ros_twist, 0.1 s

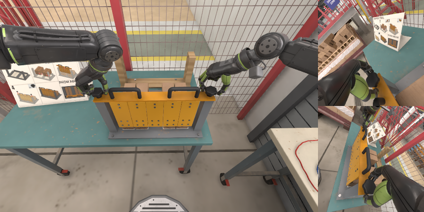R 503 -208 300, 0 -2 -100, 46 89 -1, 47, tips 15 16 124, 24 78 126, 6 78 125, -10 40 66, -21 39 60. L 495 241 300, 1 0 -100, -7 -100 0, 46, tips 15 -17 124, 24 -78 125, 6 -78 125, -10 -41 66, -22 -39 60. Base. Head 0 50. Camera 102 -1 683, 64 0 -77, 0 -100 0

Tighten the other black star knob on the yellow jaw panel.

right_twist: {linear: {x: -0.005, y: -0.001, z: 0.002}, angular: {x: 0.00, y: -0.03, z: -1.05}}
right_gripper: {position: 0.037}
right_thumb: {thumb_x: -0.005, thumb_y: -0.012, thumb_z: 0.005}
right_index: {index_x: 0.000, index_y: -0.014, index_z: 0.004}
right_middle: {middle_x: 0.000, middle_y: -0.013, middle_z: 0.004}
right_ring: {ring_x: 0.000, ring_y: 0.011, ring_z: 0.001}
right_little: {little_x: -0.003, little_y: -0.010, little_z: -0.001}
left_twist: {linear: {x: 0.000, y: 0.000, z: 0.000}, angular: {x: -0.01, y: 0.01, z: -1.03}}
left_gripper: {position: 0.025}
left_thumb: {thumb_x: 0.005, thumb_y: -0.072, thumb_z: -0.016}
left_index: {index_x: -0.005, index_y: 0.036, index_z: -0.001}
left_middle: {middle_x: -0.005, middle_y: 0.038, middle_z: -0.006}
left_ring: {ring_x: 0.000, ring_y: 0.000, ring_z: 0.000}
left_little: {little_x: 0.005, little_y: 0.000, little_z: -0.010}
cmd_vel: {linear: {x: 0.000, y: 0.000}, angular: {z: 0.00}}
head: {pan: 0.00, tilt: 0.00}
